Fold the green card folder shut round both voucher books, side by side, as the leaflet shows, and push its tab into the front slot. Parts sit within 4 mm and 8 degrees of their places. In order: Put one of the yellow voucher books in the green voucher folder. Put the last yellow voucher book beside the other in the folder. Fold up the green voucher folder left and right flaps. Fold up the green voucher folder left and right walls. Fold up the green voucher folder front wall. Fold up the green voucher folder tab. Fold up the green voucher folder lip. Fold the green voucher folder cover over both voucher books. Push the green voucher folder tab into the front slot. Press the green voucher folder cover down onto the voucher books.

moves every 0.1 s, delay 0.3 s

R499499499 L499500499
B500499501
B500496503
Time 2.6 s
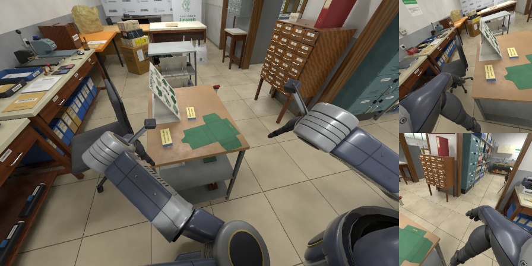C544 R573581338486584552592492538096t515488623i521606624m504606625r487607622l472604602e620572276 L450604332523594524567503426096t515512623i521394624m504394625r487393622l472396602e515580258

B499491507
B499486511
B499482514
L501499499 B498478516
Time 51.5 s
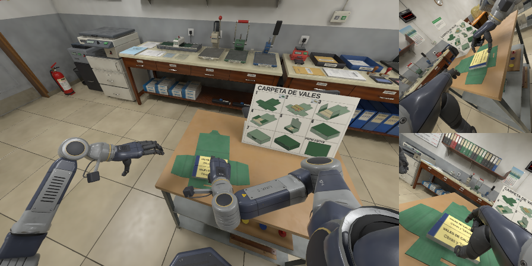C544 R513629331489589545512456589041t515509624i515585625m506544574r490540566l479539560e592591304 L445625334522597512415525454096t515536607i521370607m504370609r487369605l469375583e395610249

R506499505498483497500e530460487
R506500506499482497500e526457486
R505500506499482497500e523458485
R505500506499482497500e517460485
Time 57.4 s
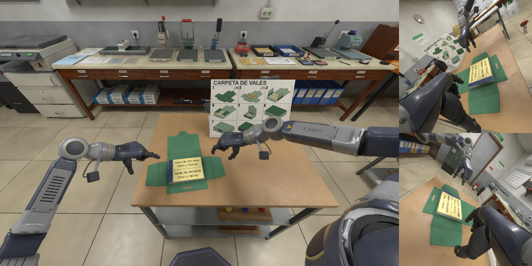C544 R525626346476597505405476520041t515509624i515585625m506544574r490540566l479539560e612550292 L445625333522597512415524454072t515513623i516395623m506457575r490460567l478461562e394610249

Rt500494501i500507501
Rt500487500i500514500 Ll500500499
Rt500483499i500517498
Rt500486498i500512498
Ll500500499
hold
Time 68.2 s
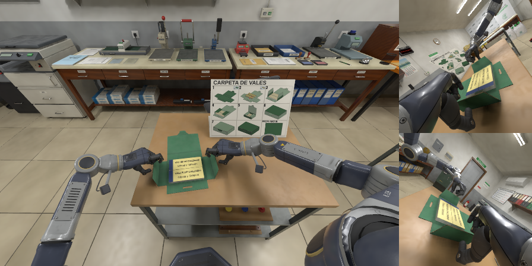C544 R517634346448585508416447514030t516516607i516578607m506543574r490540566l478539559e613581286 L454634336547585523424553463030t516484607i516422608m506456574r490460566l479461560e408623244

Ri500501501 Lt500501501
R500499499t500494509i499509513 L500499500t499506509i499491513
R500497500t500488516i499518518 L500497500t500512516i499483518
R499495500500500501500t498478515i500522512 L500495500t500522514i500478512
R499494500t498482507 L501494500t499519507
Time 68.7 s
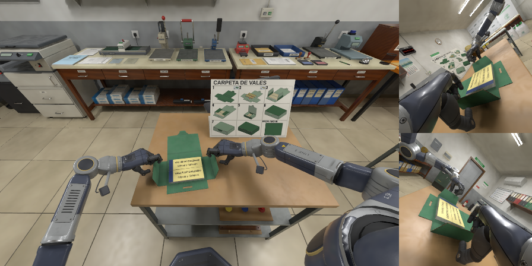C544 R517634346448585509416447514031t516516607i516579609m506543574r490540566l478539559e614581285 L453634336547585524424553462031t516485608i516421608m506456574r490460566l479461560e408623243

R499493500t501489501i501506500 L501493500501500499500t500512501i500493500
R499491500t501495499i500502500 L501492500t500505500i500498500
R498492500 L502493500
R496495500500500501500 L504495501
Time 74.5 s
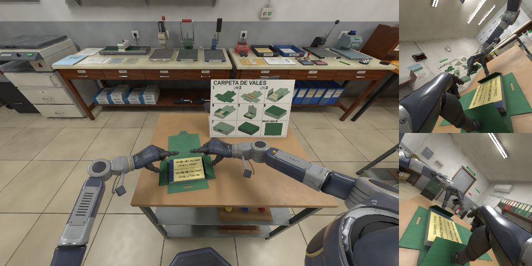C544 R504629345436576513426435515066t516493623i515604624m506543574r490540566l478539559e610591284 L467629339557576531433565464067t516508623i515396624m506456574r490460566l479461560e416627243

hold
hold
hold
hold
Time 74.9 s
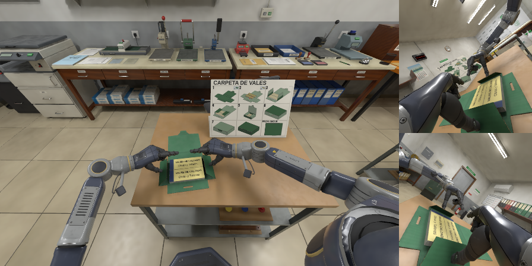C544 R504629345436576513426435515066t516493623i515604624m506543574r490540566l478539559e610591284 L467629339557576531433565464067t516508623i515396624m506456574r490460566l479461560e416627243

hold
hold
hold
hold
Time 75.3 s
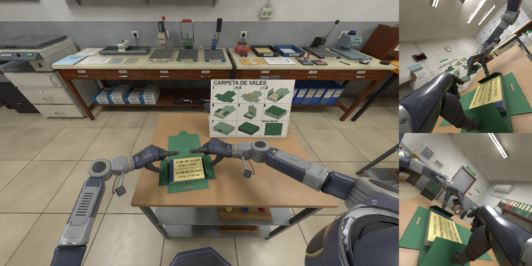C544 R504629345436576513426435515066t516493623i515604624m506543574r490540566l478539559e610591284 L467629339557576531433565464066t516507624i515396624m506456574r490460566l479461560e416627243

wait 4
Rt500501500
hold
Lt500499500
Rt501502501
Rt501501500
hold
hold
Rt501502501
Rt500502501
hold
hold
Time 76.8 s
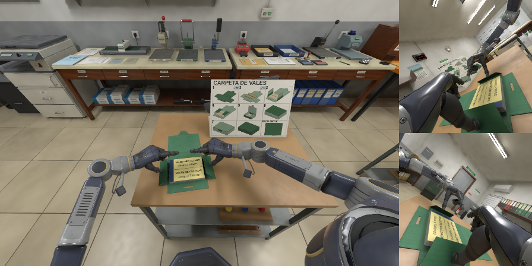C544 R504629345436576513426435515066t516493623i515604624m506543574r490540566l478539559e610591284 L467629339557576531433565464066t515507623i515396624m506456574r490460566l479461560e416627243

Rt501501500
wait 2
R502500500499501498500t500501500 L499500500499500502500
R505499501499501495500 L498499501498500505500
R505499502499501492500 L498498501497499507500e486492507
R503498502498502490500 L498498501496498508500
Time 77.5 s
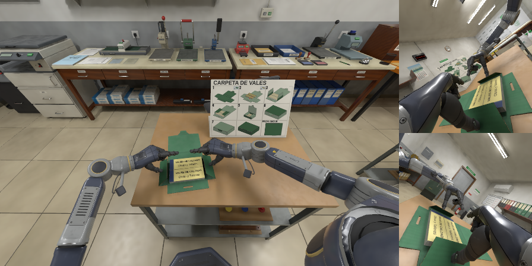C544 R504629345436576513426435515066t516493623i515604624m506543574r490540566l478539559e610590285 L467629339557576531433565463066t515507623i515396624m506456574r490460566l479461560e415626243

R499494501498503493500 L501495502497498506500
R495491499499503496500t500499500 L506491502498498503500
R492491498500503499500t500497500 L508491501499497501500
R491492498500503501500 L509491500501497500500
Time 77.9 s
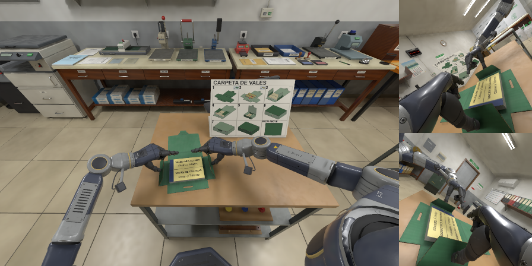C544 R506628346446584512419445519065t516494623i515604624m506543574r490540566l478539559e612579290 L466629340548583527427555459065t516506623i515396624m506456574r490460566l479461560e410623246

R490493498501503502500t500499500 L510493500501497499500
R489493498501503502500t501503500 L510494501501497498500
R491495498500503502500 L509496501501497498500
R494497499 L506497500501498499500
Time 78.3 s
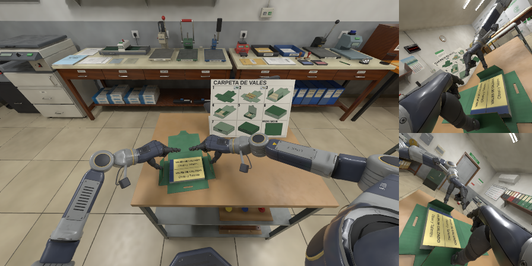C544 R502625346448584515419446523069t515490623i515604624m506543574r490540566l478539559e611576292 L470625341546584529429554455065t515506623i515396624m506456574r490460566l479461560e410623247

R496498499501501501500t500502501 L503498500501499499500
hold
hold
L500500499
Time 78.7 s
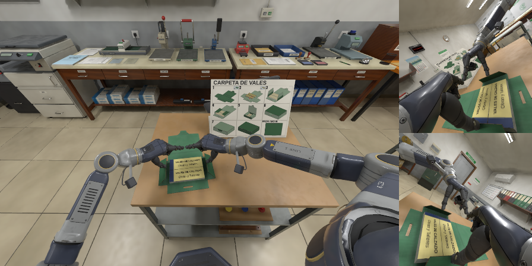C544 R499623345447583516421444525066t516493623i515604624m506543574r490540566l478539559e610576293 L472623342546583531431555454065t515506623i515396624m506456574r490460566l479461560e411624247

Rt500501500 Lt501500500i500499500
hold
hold
hold
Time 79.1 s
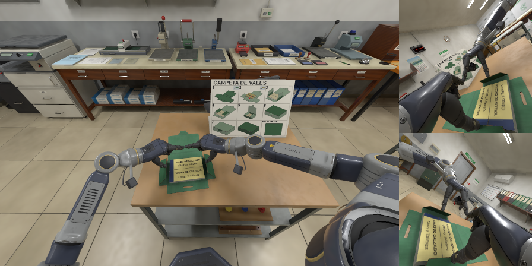C544 R499623345446583517421444525065t515493624i515604624m506543574r490540566l478539559e610576292 L473623342547583531431556454065t515506623i515397625m506456574r490460566l479461560e412624247

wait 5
R503500499500499499500 L497500498500501501500
R507501500500498499500 L493500497499502501500
R512502500499496497500 L488501496499504502500
R515502500499494495500t501500500 L483502495498506504500t500500499
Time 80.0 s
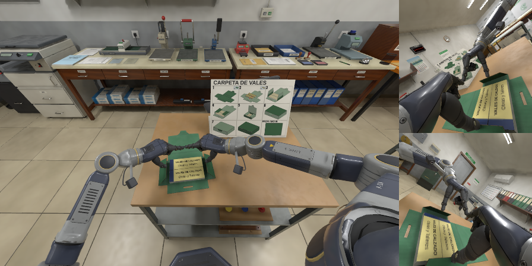C544 R499623345447583517421444525065t515494624i515604624m506543574r490540566l478539559e611576292 L473623342546583531431556454065t516506623i515397625m506456574r490460566l479461560e411624247

R518504500499492493500t500497500 L481504494497508506500t499501500
R519506499498490492500t500496500 L481506494496509508500t499503501e481484511
R519507498498490490500 L481507493496510509500t499503501e481482512
R519508496499491489500 L481508491496510510500t500502500e484483511
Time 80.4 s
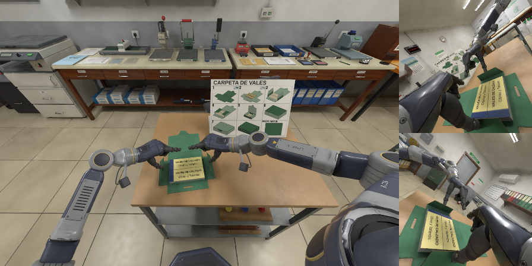C544 R506625346452587511415450518066t516493624i515604624m506543574r490540566l478539559e612571292 L465625340544587524424550459065t516507623i515397625m506456574r490460566l479461560e407621249

R519508496499491489500 L483508491496509510500t500501500
R517507496499491490500 L485507492496508509500
R513505497499494493500 L489506493497506507500
R508503498499496495500 L493504495498504505500
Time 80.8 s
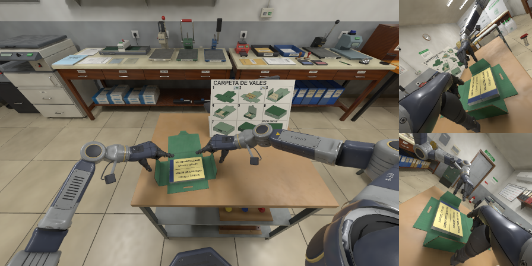C544 R515629344465593503407465506069t515490624i515604624m506543574r490540566l478539559e611563295 L457629336533593513412536468069t515510624i515397625m506456574r490460566l479461560e400614253

R504502498 L496501497
hold
L500499499500500500500
R500499499
